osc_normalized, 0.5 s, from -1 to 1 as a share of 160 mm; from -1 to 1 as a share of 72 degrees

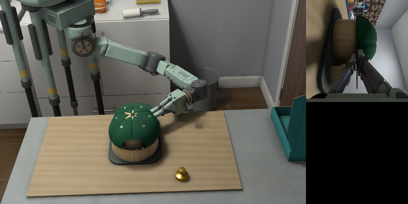R 744 -97 887, -17 -99 -1, 0 -1 100, 2. Base. Camera 1599 -1024 1898, -54 59 -60, 75 66 -4

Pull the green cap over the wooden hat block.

[0.000, 0.000, -0.070, 0.002, 0.000, -0.007, 0.99, 0.000, 0.000, 0.000]
